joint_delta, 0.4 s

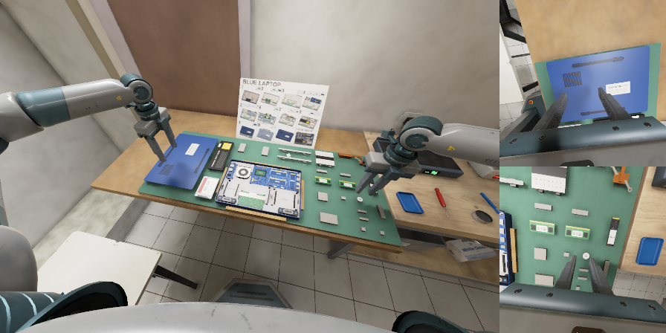R joints 99 68 -111 119 -93 78 -121, 495 -391 83, 0 0 -100, -14 -99 0, 32. L joints 93 57 -97 99 -89 85 -57, 606 381 119, 0 0 -100, 99 -15 0, 76. Torso joints 731. Base. Camera 132 5 603, 65 5 -76, 8 -100 0

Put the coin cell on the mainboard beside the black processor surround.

R473506492492474478491500 B500500500
